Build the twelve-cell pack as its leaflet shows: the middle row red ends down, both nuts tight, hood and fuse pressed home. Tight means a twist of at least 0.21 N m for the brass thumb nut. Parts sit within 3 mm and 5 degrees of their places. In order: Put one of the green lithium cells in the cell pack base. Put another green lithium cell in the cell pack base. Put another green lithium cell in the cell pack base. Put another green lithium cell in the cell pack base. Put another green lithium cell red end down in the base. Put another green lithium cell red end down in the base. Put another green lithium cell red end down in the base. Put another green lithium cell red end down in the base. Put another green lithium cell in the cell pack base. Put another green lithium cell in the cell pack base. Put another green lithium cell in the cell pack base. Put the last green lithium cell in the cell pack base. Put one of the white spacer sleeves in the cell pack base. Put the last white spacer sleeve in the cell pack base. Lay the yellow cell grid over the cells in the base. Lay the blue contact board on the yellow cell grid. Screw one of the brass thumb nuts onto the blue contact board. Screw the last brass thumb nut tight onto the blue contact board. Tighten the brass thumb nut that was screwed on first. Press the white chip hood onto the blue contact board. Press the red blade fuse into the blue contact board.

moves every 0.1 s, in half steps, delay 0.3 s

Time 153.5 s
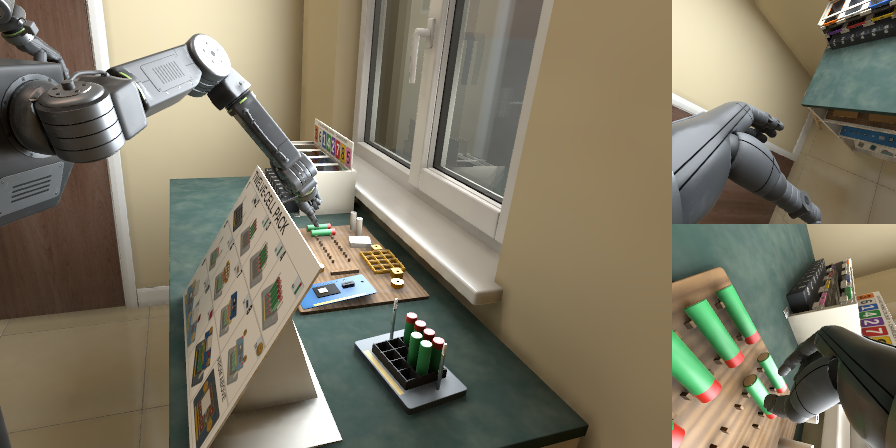C522 R494607531545588514469500595014t512521604i513558605m506537562r492534556l482533550e435513492 L332533542500600500472500404080t513510603i518411604m503410605r489410602l476412586e260481481

R499514498
R499528498
R501536498
R501534498
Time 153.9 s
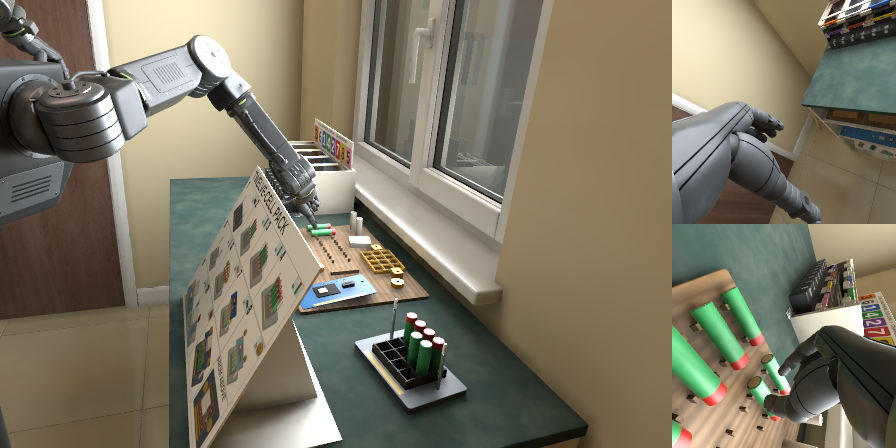C522 R493608531544588514469500595014t513521604i513558605m506537562r492534556l482533550e435513492 L332533542500600500472500404080t513510603i518411604m503410605r489410602l476412586e260481481

R499524496e498530506
R499512498
hold
hold
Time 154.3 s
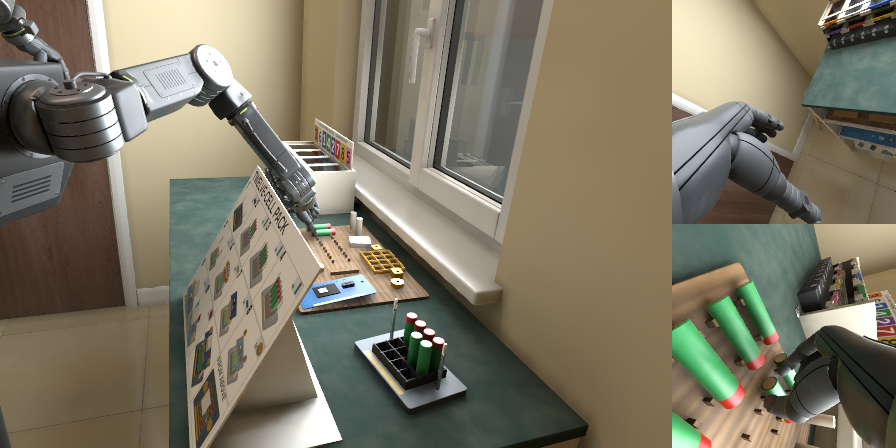C522 R493614531544588514469500595014t513521604i513558605m506537562r492534556l482533550e436518493 L333533542500600500472500404080t513510603i518411604m503410605r489410602l476412586e260481481

hold
hold
Rt500502500i500499500
Rt500505500i500497500
hold
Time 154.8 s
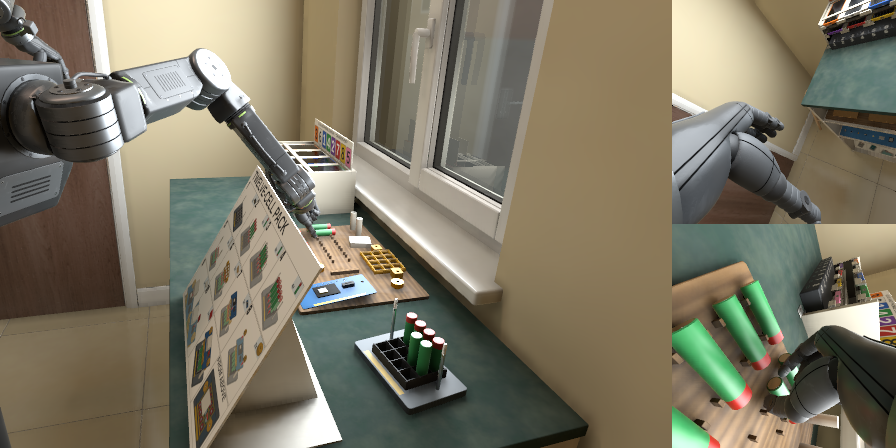C522 R493614530544588515469500595013t513521604i513557605m506537562r492534556l482533550e435520493 L332533542500600500472500404080t513510603i518411604m503410605r489410602l476412586e260481481

Rt500499500i500497500
Ri500497501
hold
Rt500504499i500499499
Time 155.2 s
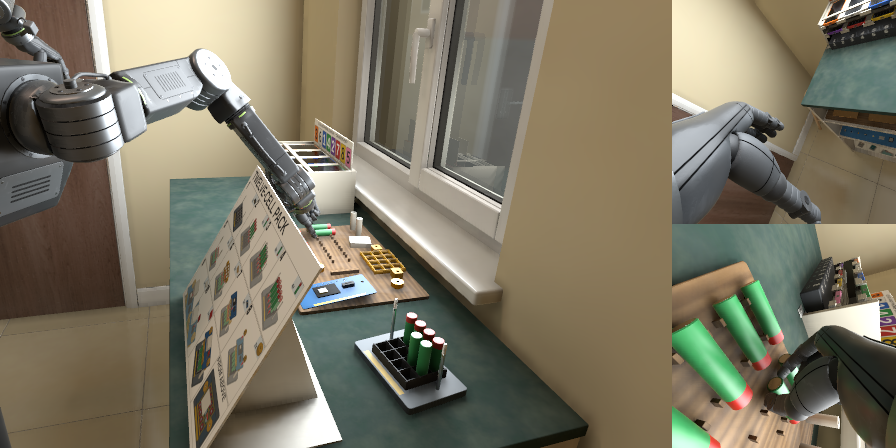C522 R493615530544588514469500595010t513523605i513554605m506537562r492534556l482533550e435520493 L332533542500600500472500404080t513510603i518411604m503410605r489410602l476412586e260481481

Rt500506499i500499499m500500498r500500498l500500499
Rt500507499i500497499m500500497l500500498
Rr500500498
Rm500500498r500500498l500500498
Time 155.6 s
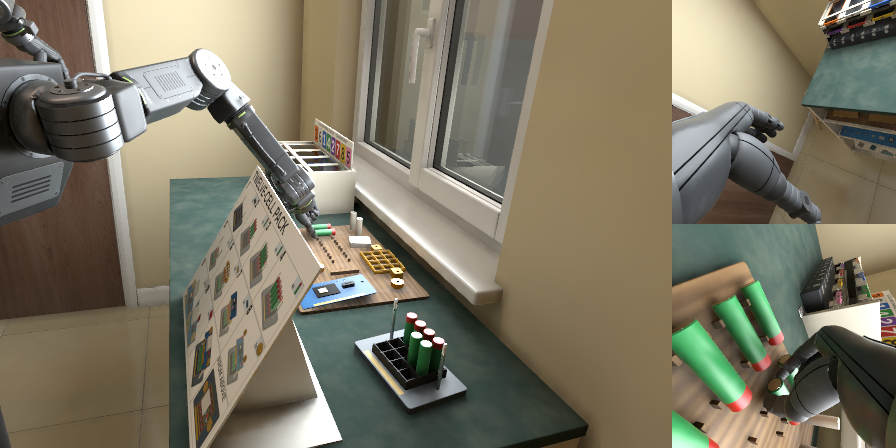C522 R493615531544588514469500595011t513521604i513552606m506537562r492534556l482533550e435520494 L332533542500600500472500404080t513510603i518411604m503410605r489410602l476412586e260481481

hold
Rr500501499l500501499
Rm500500499
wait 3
R502498499
R502496499
R502494499
R504488499
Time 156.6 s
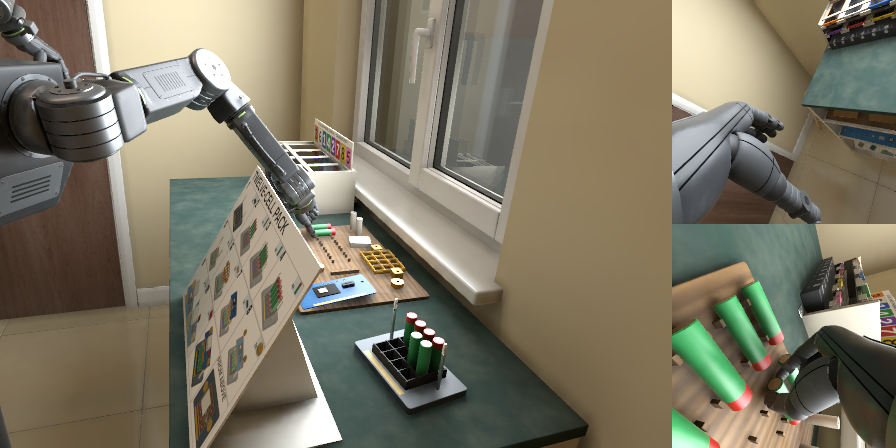C522 R493615530544588514469500595008t513524604i513552605m506537558r492534552l482534547e435520494 L332533542500600500472500404080t513510603i518411604m503410605r489410602l476412586e260481481

R506482500
R510474501
R512468501
R518464503
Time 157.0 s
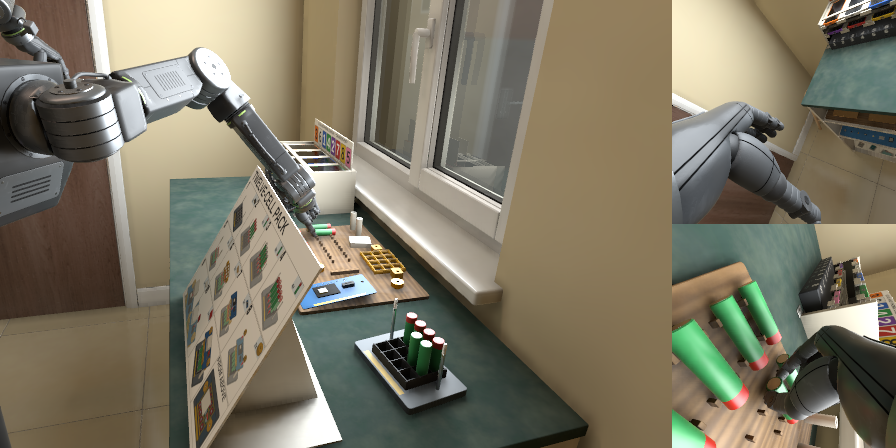C522 R493613531544588514469500595008t513524604i513552605m506537558r492534552l482534547e435519493 L332533542500600500472500404080t513510603i518411604m503410605r489410602l476412586e260481481

R521464506
R525466507e505494497
R529470508e502500499
R531474507e504506499
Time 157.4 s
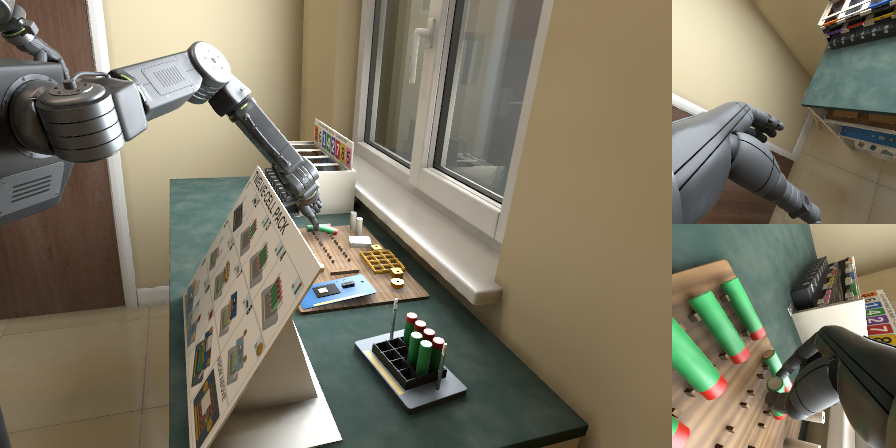C522 R495609531544588514469500595008t513525604i513552605m506537558r492534552l482534547e435516493 L332533542500600500472500404080t513510603i518411604m503410605r489410602l476412586e260481481

R531476507e504512501
R522472504
R512464501
R504462499
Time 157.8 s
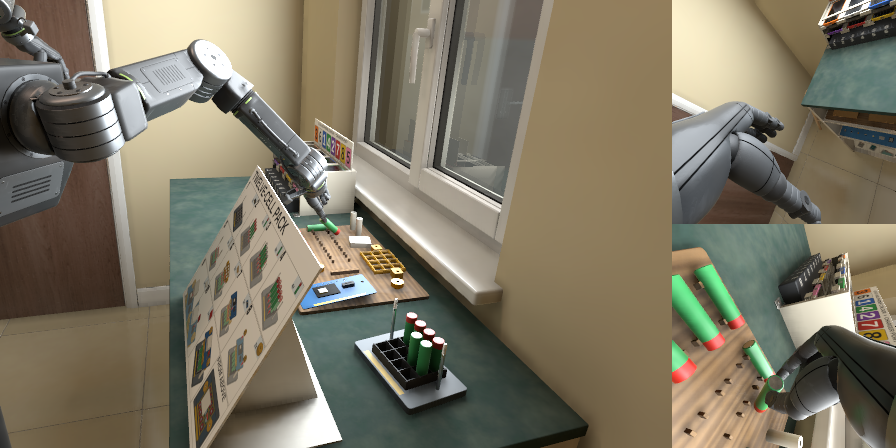C522 R500604533544589514469500595007t513525604i513552605m506537558r492534552l482534547e436516493 L332533542500600500472500404080t513510603i518411604m503410605r489410602l476412586e260481481

R501462498e500472494
R498474499i500498499r500500499e504476493
Rt500501500
R501494498t500499501i500500501m499500504r500499504l500499503
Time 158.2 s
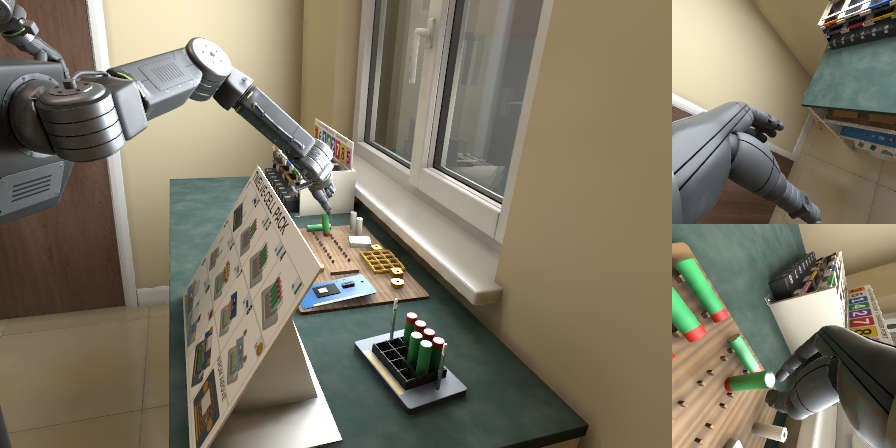C522 R502599533544588514469500595004t513527604i513550605m506537558r492534552l482534547e435515493 L333533542500600500472500404080t513510603i518411604m503410605r489410602l476412586e260481481

Rt500502501i500499501
Ri500498501
Rt500504500i501495500
Rt500505500i501495500
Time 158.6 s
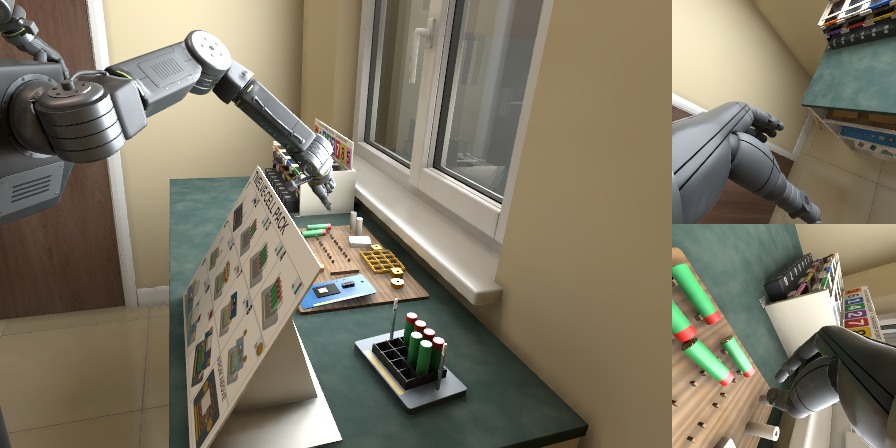C522 R502597534544588514469500595003t513528604i513550605m505537559r492534552l482534548e436511492 L332533542500600500472500404080t513510603i518411604m503410605r489410602l476412586e260481481

Ri501494499
Rt500504500e495510505
Rt500504500i500498500
Rt500505498i500495498r500500499
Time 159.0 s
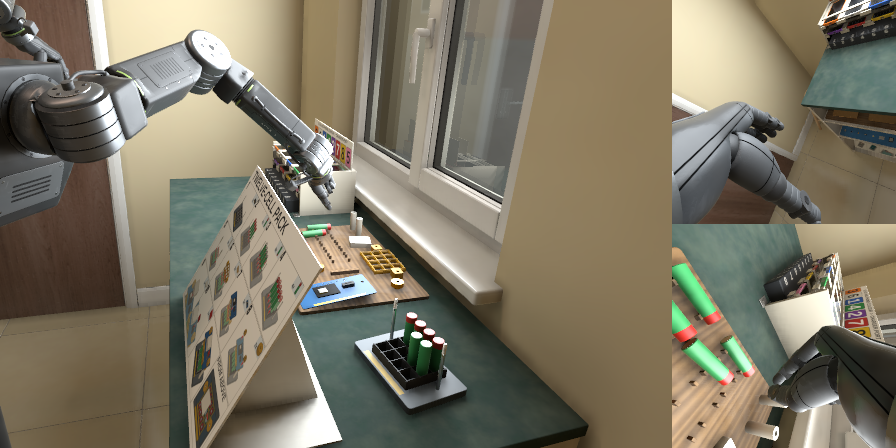C522 R502597533544588514469500595000t513532604i514545606m505537562r492533556l482533550e436511492 L332533542500600500472500404080t513510603i518411604m503410605r489410602l476412586e260481481

Rt501510496i502490496m501500498r500500498l501500498
Rt501508497i502490497m501500497r500500497
Rt500505499i500495499l501500498
Rt500504499i500495498m500500497r500500497l500500498e485524510
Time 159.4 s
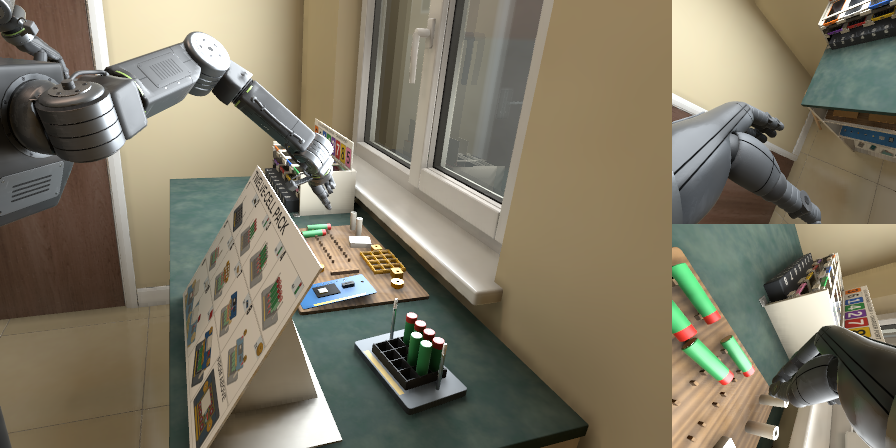C522 R502597533544588514469500595000t513534605i514543605m505537562r492533555l482533550e435512492 L333533542500600500472500404080t513510603i518411604m503410605r489410602l476412586e260481481

Re465548519
Rt500504499i500499500r499501499l500501499e454568524
Rt500504499i500501500m500500501r499501501l500500501e454578522
R498498499500502500500t500503499i500502500m500500502e458574517
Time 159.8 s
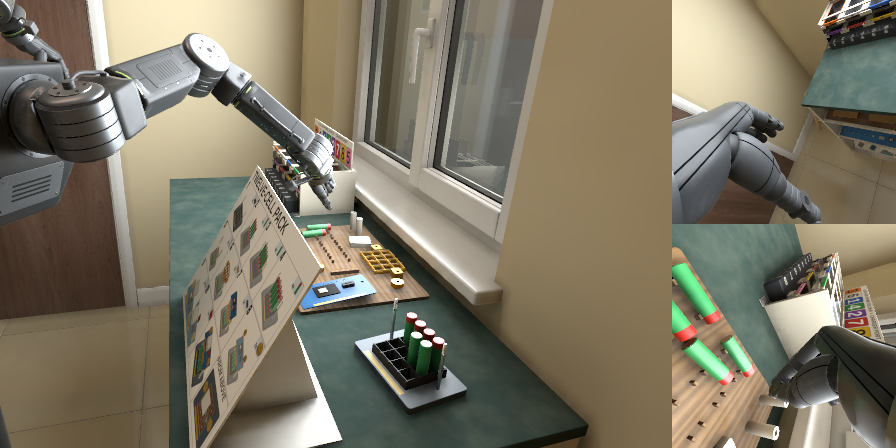C522 R502597533544588514469500595000t512533605i514541605m506537558r492533552l482533547e434513492 L333533542500600500472500404080t513510603i518411604m503410605r489410602l476412586e260481481

R498500499502510501500t500496500i499507501m500500503r500500502
R496500499504516501500t500489500i498514501m500500503l500500501
R496500499504518501500t500488499i498517500m500500503r500500502l500500501
R496500499503524503500i499512499l500500501
